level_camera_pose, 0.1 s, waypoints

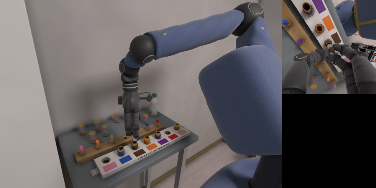R -25 378 531, 6 99 -14, 3 -14 -99, 0, tips 0 -9 175, 15 19 178, -15 0 174. Base. Camera 469, 1 37 93, 100 -2 0
R494594383506599486503486401000t500500500i500500500m500500500 B500500500

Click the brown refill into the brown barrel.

R494597383506599485503485401000t500522488i500473488m500489495 B499500500
